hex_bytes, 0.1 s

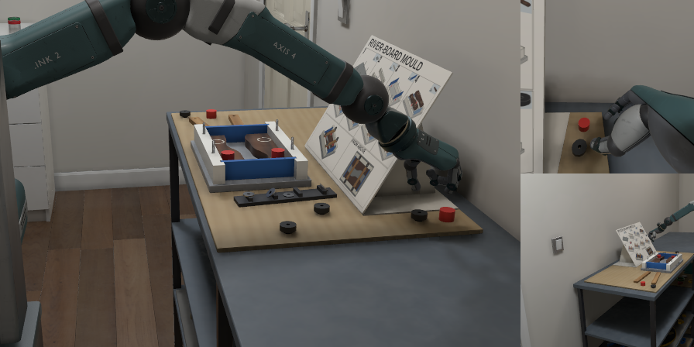R 308 445 1198, 14 87 48, 96 0 -29, 25, tips 15 19 125, 15 74 126, 6 43 74. Base. Camera 1405, 1 34 94, 100 -2 0

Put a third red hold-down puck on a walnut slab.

82886384F800800800BE1800800800800800800800800800800800800
